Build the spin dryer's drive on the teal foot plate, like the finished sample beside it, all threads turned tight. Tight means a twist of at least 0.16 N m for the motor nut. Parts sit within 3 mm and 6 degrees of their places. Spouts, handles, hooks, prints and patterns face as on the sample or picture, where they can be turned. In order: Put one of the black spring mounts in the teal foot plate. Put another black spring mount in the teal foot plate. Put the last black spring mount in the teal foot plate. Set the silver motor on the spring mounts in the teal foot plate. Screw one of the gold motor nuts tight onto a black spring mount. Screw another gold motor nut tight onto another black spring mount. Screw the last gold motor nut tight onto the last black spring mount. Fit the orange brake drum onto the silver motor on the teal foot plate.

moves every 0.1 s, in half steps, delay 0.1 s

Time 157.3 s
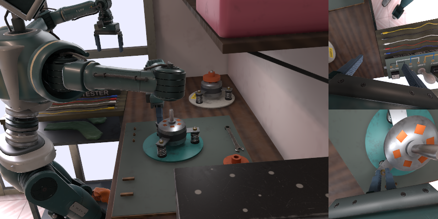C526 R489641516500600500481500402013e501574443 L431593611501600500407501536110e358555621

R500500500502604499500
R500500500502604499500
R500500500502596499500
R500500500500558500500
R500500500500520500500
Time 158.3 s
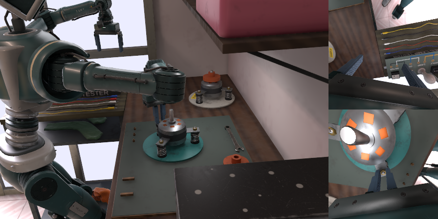C526 R489641515500600500412500452020e501575442 L431593611501600500407501537110e358555621

R500500500500410500500
R500498500500400500500
R500500500499398498500
R500500500499396498500e501494502
R500500500500396500500
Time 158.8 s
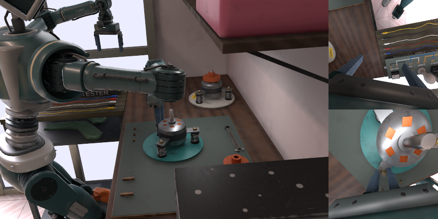C526 R489641515500600500480500402022e501574443 L431593611501600500407501537110e358555621

R500500500500396500500
R500500500500396500500
R500500500500398500500e501490502
R500500500500398500500
R500500500499396498500
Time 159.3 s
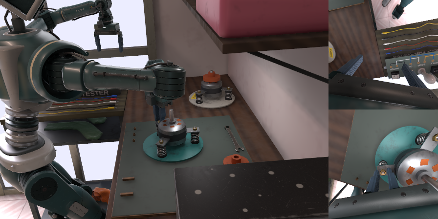C526 R489641515500600500571500429022e501572443 L431593611501600500407500536110e358555621

R500500500499396498500
R500500500500396500500
R500500500500398500500
R500500500500398500500e500492504
R500500500498396501500
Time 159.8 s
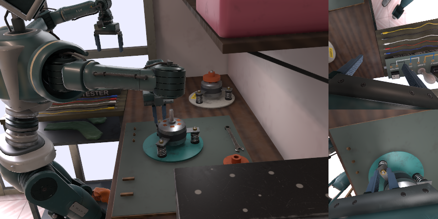C526 R489641515500600500598500520022e501572443 L431593611501600500407501536110e358555621

R500500500499396498500
R499500498500396500500
R500500500498396501500
R500500500500402500500
R500500500500430500500e501492502
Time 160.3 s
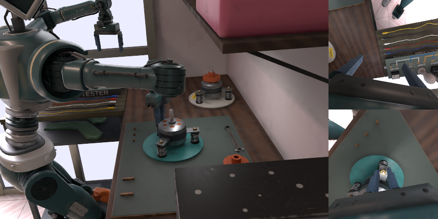C526 R489641516500600500537500593022e501571443 L431593611501600500407501536110e358555621

R500500500500464500485
R501498502500506500500
R500500500500546500500
R500500500500576500500
R500500500500594500500
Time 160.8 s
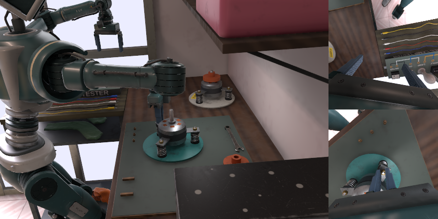C526 R489641516500600500536500593013e501570443 L431593611501600500407501536110e358555621

R500500500500602500500e500502500
R500500500500604500500
R499500498500604500500
R499500498500604500500e500500500
R499500498500604500500
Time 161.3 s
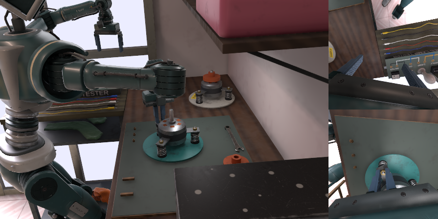C526 R489641516500600500598500522013e501572443 L431593611501600500407501537110e358555621

R499500498502604499500
R499500498502604499500
R499500498501602502500
R499500498501602502500e500496500
R499500498501604502500
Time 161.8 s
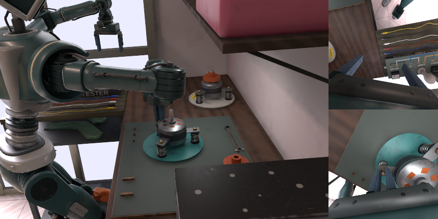C526 R489641516500600500572500431013e501573443 L431593611501600500407501536110e358555621

R499500498501604502500
R500500500501604502500
R500500500502604499500
R500500500502604499500
R500500500502604499500e500500496
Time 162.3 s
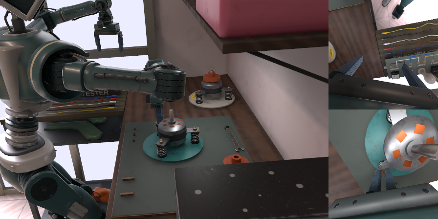C526 R489641515500600499481500402013e501574443 L431593611501600500407501537110e358555621

R500500500502604499500
R500500500502604499500
R500500500502596499500
R500500500502560499500
Re500496500
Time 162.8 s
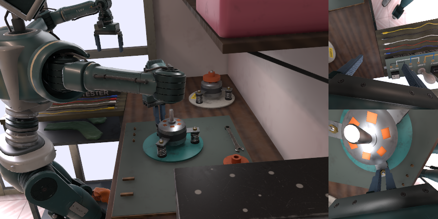C526 R489641515500600500410500456013e501575442 L431593611501600500407501536110e358555621

hold
R500500500500500500500
hold
R500500500500498500510
R500500500500486500509
R500500500500468500500
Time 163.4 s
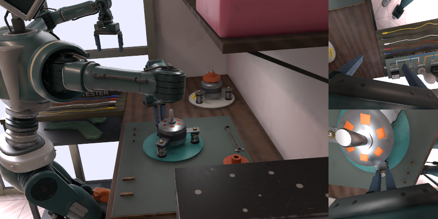C526 R489641515500600500409500459013e501575442 L431593611501600500407501536110e358555621

R500500500500438500500
R500500500500412500500
R500500500500400500500e501490502
R500500500499396498500
R500500500499396498500
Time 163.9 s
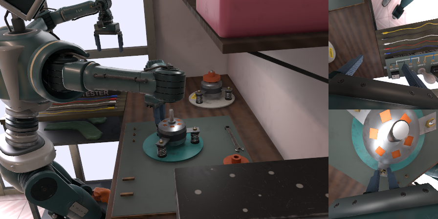C526 R489641515500600500451500413022e501574442 L431593611501600500407501536110e358555621

R500500500500396500500
R500500500500396500500
R500500500500398500500
R500500500499398498500e501494502
R500500500499396498500
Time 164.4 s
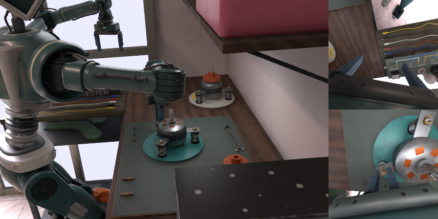C526 R489641515500600500547500412022e501573442 L431593611501600500407501537110e358555621

R498500501500396500500
R500500500498398501500
R500500500498396501500e502488504
R500500500500396500500
R500500500500398500500
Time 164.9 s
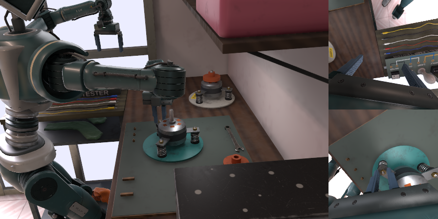C526 R489641516500600500600500491022e501572443 L431593611501600500407501536110e358555621

R500500500500398500500
R500500500500396500500
R500500500499396498500
R500500500499396498500e501494502
R500500500500402500500
